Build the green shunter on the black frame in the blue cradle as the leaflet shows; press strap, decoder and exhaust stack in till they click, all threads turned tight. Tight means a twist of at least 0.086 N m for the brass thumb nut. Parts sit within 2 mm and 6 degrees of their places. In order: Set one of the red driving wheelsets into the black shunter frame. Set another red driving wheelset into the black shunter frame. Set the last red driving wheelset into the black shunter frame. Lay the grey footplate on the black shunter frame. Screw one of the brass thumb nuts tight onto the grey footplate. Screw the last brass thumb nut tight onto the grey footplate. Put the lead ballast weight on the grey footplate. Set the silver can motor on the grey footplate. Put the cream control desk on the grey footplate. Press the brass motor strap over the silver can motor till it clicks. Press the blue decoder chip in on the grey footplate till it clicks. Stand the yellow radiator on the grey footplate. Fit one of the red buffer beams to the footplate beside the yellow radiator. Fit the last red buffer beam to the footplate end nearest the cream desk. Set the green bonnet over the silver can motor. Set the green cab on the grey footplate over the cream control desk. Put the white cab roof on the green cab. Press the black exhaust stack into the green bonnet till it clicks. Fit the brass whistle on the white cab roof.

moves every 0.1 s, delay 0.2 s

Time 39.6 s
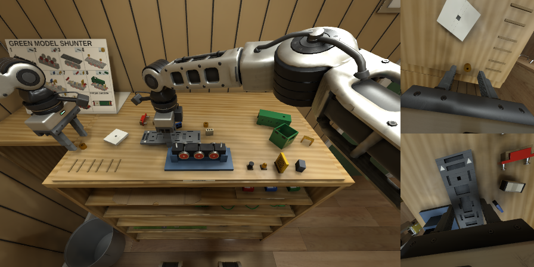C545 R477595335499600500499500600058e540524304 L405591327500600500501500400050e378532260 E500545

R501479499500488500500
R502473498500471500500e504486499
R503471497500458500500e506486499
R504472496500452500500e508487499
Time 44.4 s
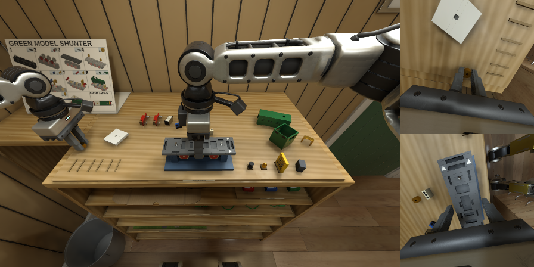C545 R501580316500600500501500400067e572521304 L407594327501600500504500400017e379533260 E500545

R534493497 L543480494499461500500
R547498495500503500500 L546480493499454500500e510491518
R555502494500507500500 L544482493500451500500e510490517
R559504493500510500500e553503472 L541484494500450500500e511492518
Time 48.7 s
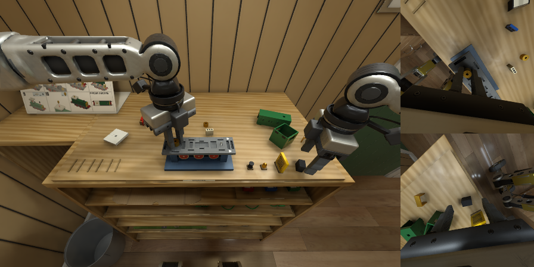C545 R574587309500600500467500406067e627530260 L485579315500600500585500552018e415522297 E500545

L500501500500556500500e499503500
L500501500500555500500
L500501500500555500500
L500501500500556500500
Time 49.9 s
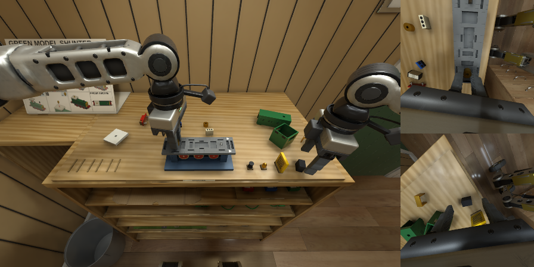C545 R574587309500600500467500406067e627530260 L485579315501600500463500407018e415527297 E500545

L500501500501555500500
L500501500501555500500e500501500
L500501500500556500500
L500501500500556500500
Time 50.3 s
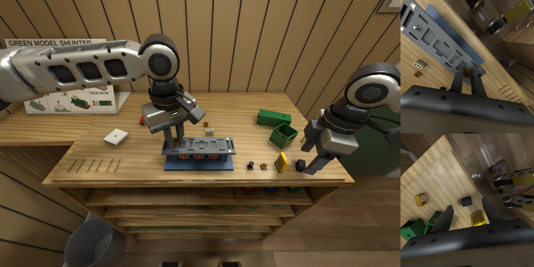C545 R574587309500600500467500406067e627530260 L485579315500600500406500465018e415528298 E500545

L500501500500555500500
L500501500500555500500e500500500
L500501500500554500500
L500501500500547500500
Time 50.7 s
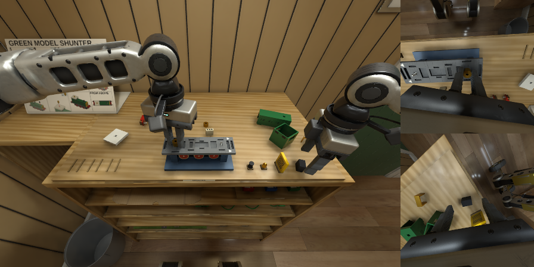C545 R574587309500600500467500406067e627530260 L485579315500600500411500546018e415529298 E500545

L500501500500537500500
L500501500500522500500
hold
hold
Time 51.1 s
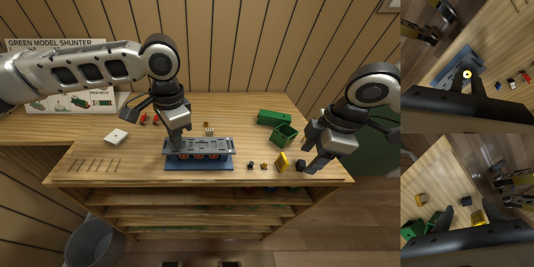C545 R574587309500600500467500406067e627529260 L485579315500600500455500590018e415530298 E500545

hold
L500501500500485500510
L500501500500468500508
L500500500500456500500e498496499
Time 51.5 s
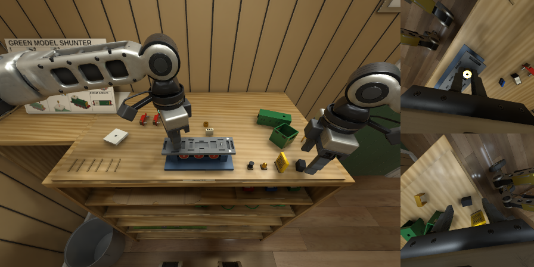C545 R574587309500600500467500406067e627529260 L485579315500600500456500590018e415530298 E500545

L500499500500449500500
R500500500 L500499500500446500500
L500500500500445500500
L500500500500445500500e501495500
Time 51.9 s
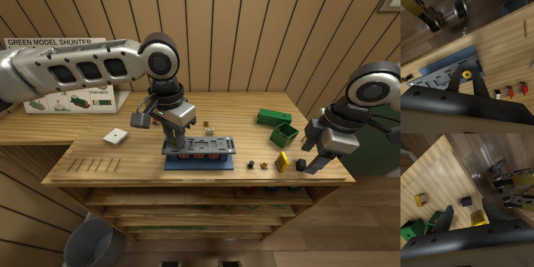C545 R574587309500600500467500406067e627529260 L485578315500600500409500542026e415529298 E500545

L500500500500446500500
L500500500500446500500
L500501500500445501500
L500500501500445501500e500495500
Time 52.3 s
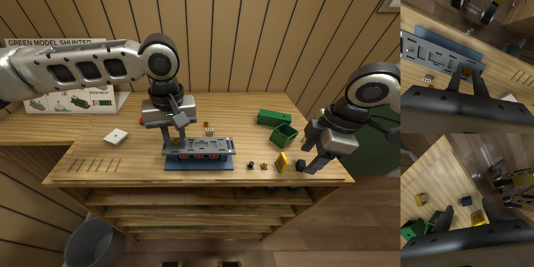C545 R574587309500600500467500406067e627529260 L485579315500600500408500462026e415528298 E500545

L500500500500445500500
L500500500500445500500
L500500500500445500500
L500500500500445500500e499494499
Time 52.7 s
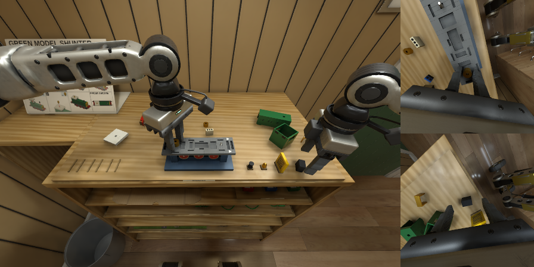C545 R574588309500600500467500406067e627530260 L485579315500600500466500406026e415527298 E500545

L500500500500445500500
L500500500500446500500
L500499500500446500500
L500499500500445500500
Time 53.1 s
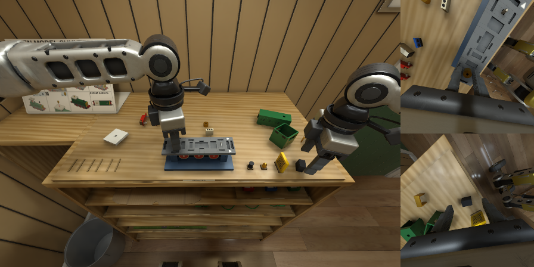C545 R574587309500600500467500406067e627529260 L485579315500600500546500411026e415525297 E500545

L500500500500445500500e499494499
L500501500500445500500
L500500500500445500500
L500500500500445500500
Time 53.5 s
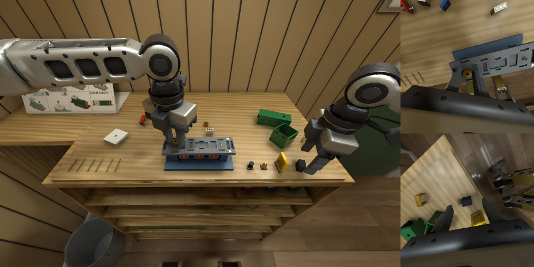C545 R574587309500600500467500406067e627529260 L485579315500600500597500474026e415524297 E500545

L500500500500445500500e499495499
L500500500500446500500
L501500500500447500500
L500500500500453500500
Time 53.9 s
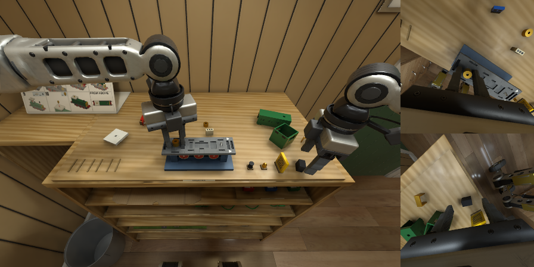C545 R574587309500600500467500406067e627529260 L485579315500600500584500554026e415522297 E500545

L500500500500463500500e499495499
L500500500500479500500
L500500500500493500500
L500500500
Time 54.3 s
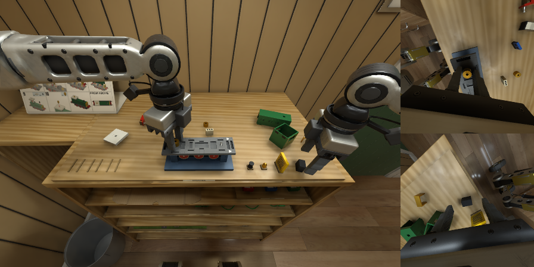C545 R574588309500600500467500406067e627530260 L485579315500600500537500593026e415521297 E500545

hold
L500500500500503500488
L500500500500515500500
L500500500500529500500
